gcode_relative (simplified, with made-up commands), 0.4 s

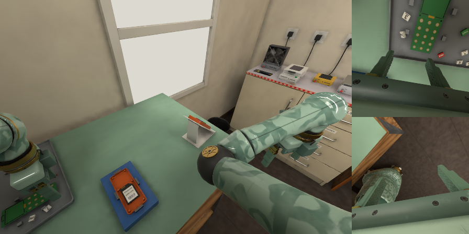R 402 -424 48, 0 0 -100, 2 -100 0, 110. L 462 284 56, 1 0 -100, 87 49 0, 68. Base. Camera 204 -18 461, 76 -17 -63, -21 -98 0

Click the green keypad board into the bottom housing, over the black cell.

T2 G91 G1 X6.7 Y26.9 Z-19.2
